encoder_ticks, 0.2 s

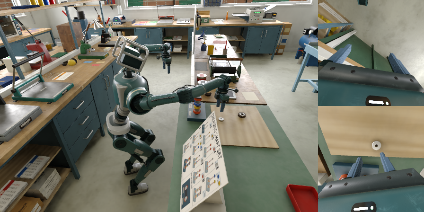R joints 118 41 -119 61 -67 92 25, 565 -357 99, 0 0 -100, -17 -99 0, 52. L joints 138 55 -117 103 -62 98 -137, 413 284 161, 0 0 -100, 0 100 0, 110. Torso joints 267. Base. Camera -134 -1245 807, 24 81 -54, 95 -31 -4
3394,2514,691,2746,1287,3093,2334,52,3615,2678,722,3218,1342,3166,493,110,267,0,0,2048

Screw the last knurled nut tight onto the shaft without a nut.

3359,2536,704,2733,1264,3072,2118,52,3615,2679,721,3218,1342,3166,492,110,267,0,0,2048
